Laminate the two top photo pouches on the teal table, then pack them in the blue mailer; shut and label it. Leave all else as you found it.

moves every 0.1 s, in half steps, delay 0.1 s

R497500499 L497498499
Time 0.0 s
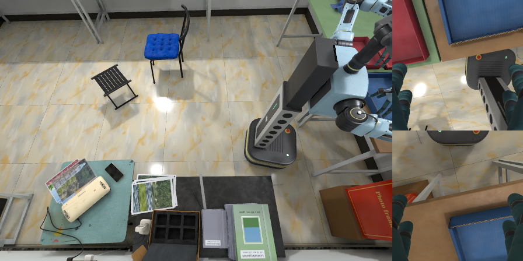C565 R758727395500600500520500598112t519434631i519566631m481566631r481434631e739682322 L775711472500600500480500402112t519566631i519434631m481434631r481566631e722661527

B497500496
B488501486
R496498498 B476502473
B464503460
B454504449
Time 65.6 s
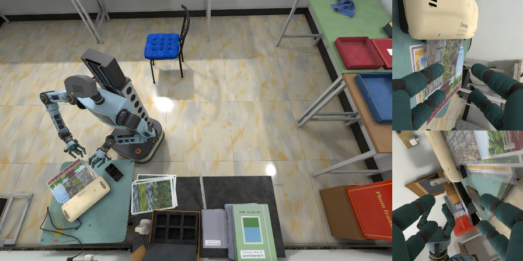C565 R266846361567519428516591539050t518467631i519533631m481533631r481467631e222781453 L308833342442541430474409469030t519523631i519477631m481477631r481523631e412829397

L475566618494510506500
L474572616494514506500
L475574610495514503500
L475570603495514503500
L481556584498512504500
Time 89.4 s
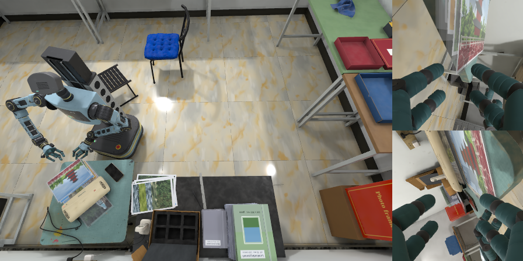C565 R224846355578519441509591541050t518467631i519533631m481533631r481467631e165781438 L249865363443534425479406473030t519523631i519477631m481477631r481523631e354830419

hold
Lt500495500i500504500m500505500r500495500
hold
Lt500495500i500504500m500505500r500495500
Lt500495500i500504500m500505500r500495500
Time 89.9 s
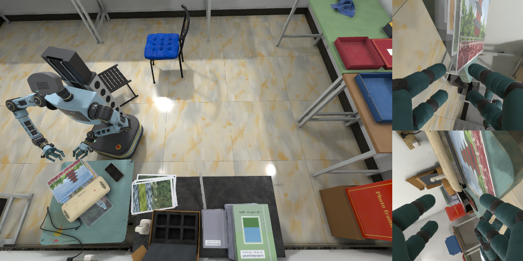C565 R224846355578519441509591541050t518467631i519533631m481533631r481467631e165781438 L249865363443534425479406473022t519518631i519480631m481481631r481519631e354830419

Lt500495500i500504500m500505500r500495500
Lt500495500i500504500m500505500r500495500
Lt500495500i500504500m500505500r500495500
Lt500495500i500504500m500505500r500495500
Lt500495500i500504500m500505500r500495500
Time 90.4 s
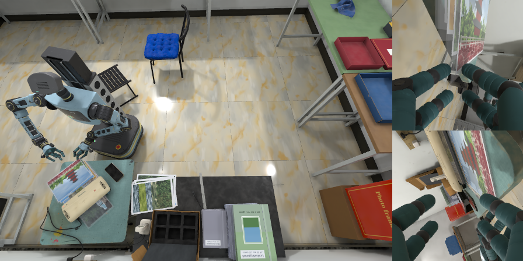C565 R224846355578519441509591541050t518467631i519533631m481533631r481467631e165781438 L249865363443534425479406473008t519510631i519486631m481489631r481512631e354830419

Lt500495500i500504500m500505500r500495500
Lt500495500i500504500m500505500r500495500
Lt500495500i500504500m500505500r500495500
Lt500495500i500505500m500505500r500495500
Lt500494500m500506500r500494500
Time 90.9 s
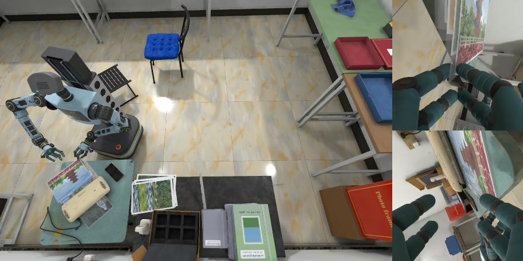C565 R224846355578519441509591541050t518467631i519533631m481533631r481467631e165781438 L249865363443534425479406473001t519505632i519489632m481494632r481507632e354830419

Lt500497499i500507499m500506499r500493499
Lt500491496i500511496m500511495r500489495
Lt500481489i500526486m500525485r500475485
Lt500473483i500536476m500536474r500465474
Lt500471481i500538473m500538471r500463471
R503502501 L503496501502500499500
R507506500 L503490501
R516514499 L502478499505500497500
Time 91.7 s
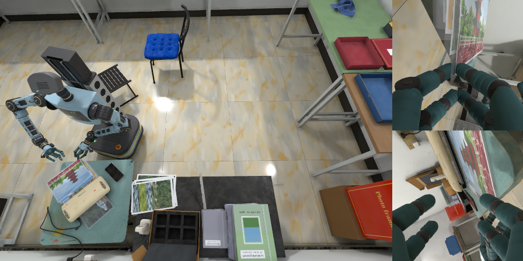C565 R224846355578519441509591541050t518467631i519533631m481533631r481467631e165781438 L249865363443534425479406473000t519504632i519491632m481495632r481505632e354830419

R525524498500502500500 L501462497507500496500
R528528498e506518479 L499446496508500494500
R523526499e504512481 L498434494508500494500
R516518499501502502500e502506484 L499428491507500496500
L498426489505500497500
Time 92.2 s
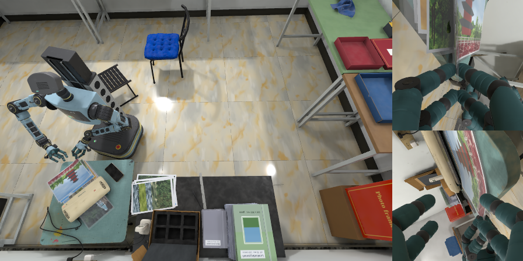C565 R229851354578519440510591541050t518467631i519533631m481533631r481467631e166784434 L249856362445540427476408468000t519504632i519491631m481495632r481505632e354829421

L499434488
R503498501 L499448491
L500464493500500500500
hold
hold
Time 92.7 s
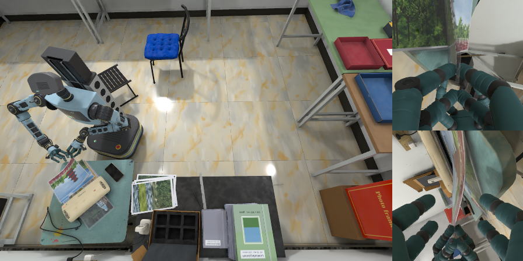C565 R230852354578519440509591541050t518467631i519533631m481533631r481467631e166784434 L249845360445542428474409466000t519504632i519491631m481495632r481505632e352830420

hold
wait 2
R505500497t500505500i500495500m500495500r500505500
R512500489
R523500480t500505500i500495500m500495500r500505500e503506476
R530500473502500499500i500496499m500496499e506506465
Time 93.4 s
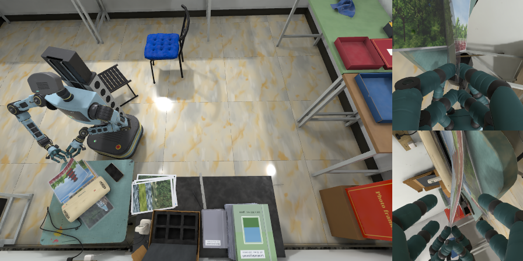C565 R231852353578519440510591541042t518471631i519530631m481530631r481471631e167785432 L249844360445542428475409467000t519504632i519491631m481495632r481505632e352830420

R537502466t500510497i500484496m500484496r500515496e507506457
R539502462504500499500t500504499i500494499m500494499r500506499e509508456
R539500462t500510498i500485496m500486496r500515496e511508455
R539500465504498499500t500496502i500506502m500506502r500494502
R532500472
